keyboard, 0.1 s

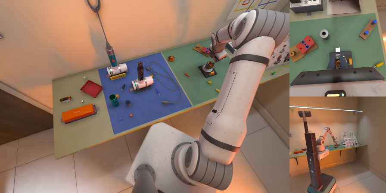R 495 641 614, 41 90 15, 34 0 -94, 12. Base. Head 28 63. Camera 739, 0 89 45, 100 0 0

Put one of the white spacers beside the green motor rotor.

> f3 x12
